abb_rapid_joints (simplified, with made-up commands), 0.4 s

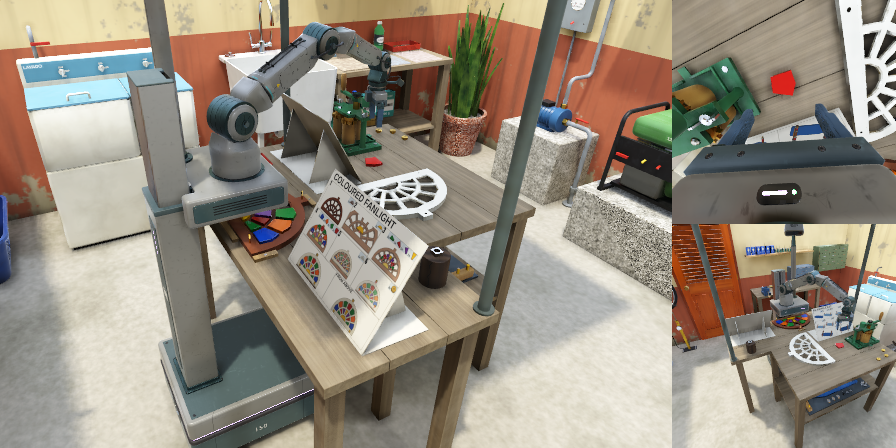R joints -16 59 7 57 -7 64 39, 701 218 187, 0 0 -100, -29 -96 0, 89. Torso joints 615. Base. Camera -368 -1325 870, 43 73 -53, 87 -49 3
MoveAbsJ [-15.7,59.1,6.8,56.9,-6.7,64.1,38.9], v10, fine, tool0;
g_MoveTo 88.7;
Set_torso [615.4];
Set_base [0.0,0.0,0.0];

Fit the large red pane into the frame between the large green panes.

MoveAbsJ [-16.1,67.8,6.1,55.8,-7.0,56.5,38.5], v300, fine, tool0;
Set_base [0.2,0.0,0.0];
